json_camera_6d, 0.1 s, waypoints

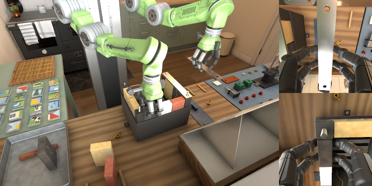R 43 70 657, 1 77 64, -38 -59 71, 21, tips 19 -19 145, 18 18 146, -18 18 145, -18 -18 145. L 297 -123 759, 1 77 64, 93 -25 29, 26, tips 18 21 146, 18 -21 145, -18 -21 146, -18 21 146. Base. Camera 631, -1 -77 -64
{"right": {"position": [0.043, 0.070, 0.657], "rotation": [-0.924, 0.254, -0.287, -0.383, -0.586, 0.714], "gripper": 0.021, "thumb": [0.019, -0.019, 0.145], "index": [0.018, 0.018, 0.146], "middle": [-0.018, 0.018, 0.145], "ring": [-0.018, -0.018, 0.145]}, "left": {"position": [0.297, -0.123, 0.759], "rotation": [-0.379, -0.590, 0.713, 0.926, -0.247, 0.287], "gripper": 0.026, "thumb": [0.018, 0.021, 0.146], "index": [0.018, -0.021, 0.145], "middle": [-0.018, -0.021, 0.146], "ring": [-0.018, 0.021, 0.146]}, "base": [0.000, 0.000, 0.000]}

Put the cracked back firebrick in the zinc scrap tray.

{"right": {"position": [0.043, 0.018, 0.614], "rotation": [-0.920, 0.256, -0.297, -0.392, -0.585, 0.710], "gripper": 0.006, "thumb": [0.019, 0.004, 0.135], "index": [0.018, -0.013, 0.130], "middle": [-0.018, -0.013, 0.129], "ring": [-0.018, 0.013, 0.129]}, "left": {"position": [0.297, -0.124, 0.759], "rotation": [-0.386, -0.586, 0.712, 0.922, -0.261, 0.285], "gripper": 0.010, "thumb": [0.018, 0.001, 0.137], "index": [0.017, 0.009, 0.131], "middle": [-0.019, 0.009, 0.132], "ring": [-0.019, -0.009, 0.133]}, "base": [0.000, 0.000, 0.000]}
